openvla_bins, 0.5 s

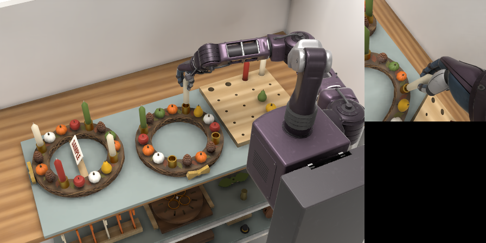R 13 -121 1567, 1 69 72, -62 -56 55, 14, tips 12 27 104, 20 53 105, 5 54 105, -8 35 48, -18 34 43. Base. Camera 2074, -1 -69 -72

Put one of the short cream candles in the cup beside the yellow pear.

127 136 136 128 128 128 0 128 128 128 128 128 128 128 128 128 128 128 128 128 128 128 128 128 128
